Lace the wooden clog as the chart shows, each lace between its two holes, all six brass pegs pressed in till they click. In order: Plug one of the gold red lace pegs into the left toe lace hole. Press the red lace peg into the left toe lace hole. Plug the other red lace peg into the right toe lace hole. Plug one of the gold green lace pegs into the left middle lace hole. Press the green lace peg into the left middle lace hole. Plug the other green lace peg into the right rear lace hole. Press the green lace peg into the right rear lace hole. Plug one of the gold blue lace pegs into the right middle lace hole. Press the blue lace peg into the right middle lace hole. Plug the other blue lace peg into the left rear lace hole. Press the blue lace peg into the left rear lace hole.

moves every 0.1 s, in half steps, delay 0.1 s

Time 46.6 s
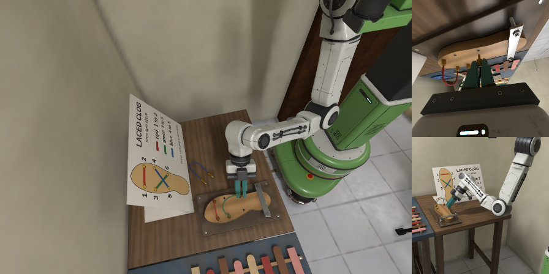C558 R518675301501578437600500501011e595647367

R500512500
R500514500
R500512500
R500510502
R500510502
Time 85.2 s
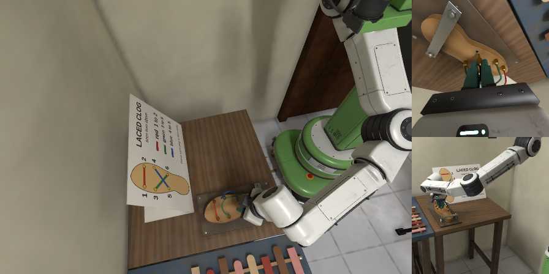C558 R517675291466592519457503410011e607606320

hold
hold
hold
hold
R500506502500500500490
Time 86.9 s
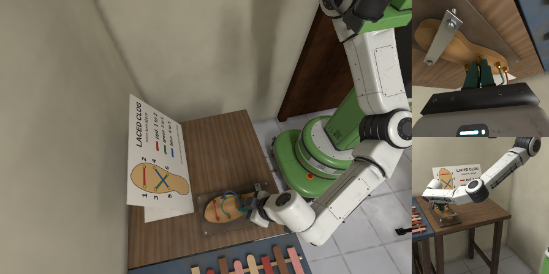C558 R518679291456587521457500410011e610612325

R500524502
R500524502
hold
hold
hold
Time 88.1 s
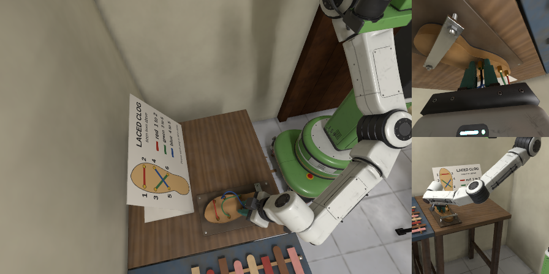C558 R519682291456588521457501410020e610613325

R521486490491500483500
R525476488488500475500
R516476495486500471500
R506484504488500475500e486454471
R503492510493500483500
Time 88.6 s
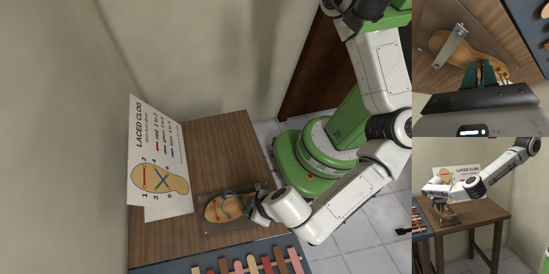C558 R522679290471595514457500410018e610606320

R505500510497500492500
R501510508
R502514504
R500518506
R500518506
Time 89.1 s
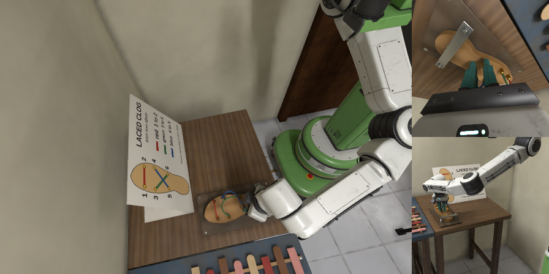C558 R523679291478597510458500409018e609602319

R502524506
R502526506
hold
hold
R502506504502502498518
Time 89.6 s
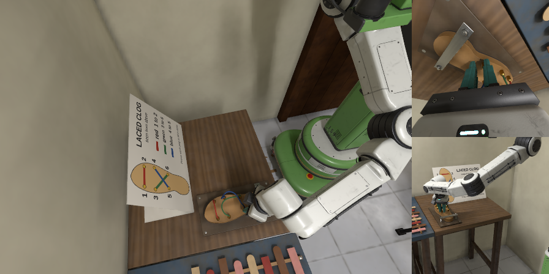C558 R523680291477597510458499409018e609603319

R506492500
R523476492
R541460483500500498500
R556440474
R562426471e554454496
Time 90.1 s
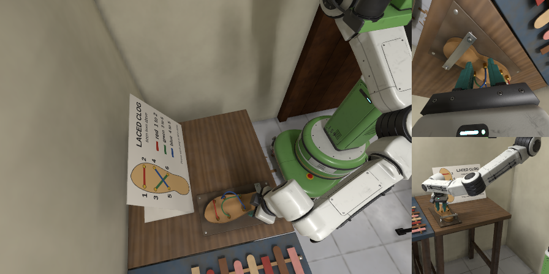C558 R531673288478597510457500410036e616600319

R564414471e554446496
R558412472
R544426479
R531448486
R517472493
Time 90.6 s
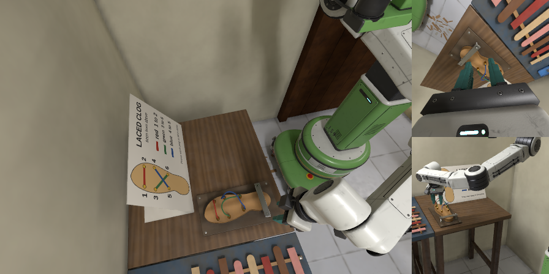C558 R543654282478597510457500410036e626590319

hold
hold
hold
hold
hold
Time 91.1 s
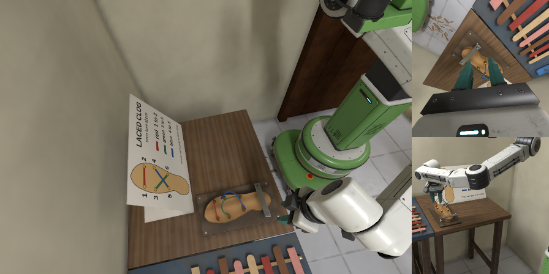C558 R545652281478597511457500410036e627588319

hold
hold
hold
hold
hold
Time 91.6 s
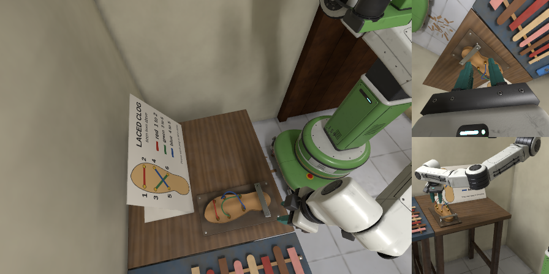C558 R545652281478597511457500410036e627588319

done
